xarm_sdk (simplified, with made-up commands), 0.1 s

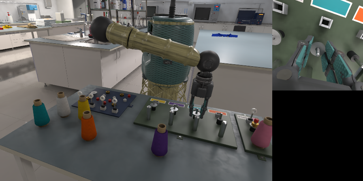R 682 127 51, 1 0 -100, 21 98 0, 31. Camera 1363 -63 455, -90 -12 -43, -14 99 3
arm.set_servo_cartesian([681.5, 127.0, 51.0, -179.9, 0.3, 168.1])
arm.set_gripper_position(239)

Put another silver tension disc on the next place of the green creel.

arm.set_servo_cartesian([681.7, 126.8, 49.7, -179.8, 0.4, 168.1])
arm.set_gripper_position(338)
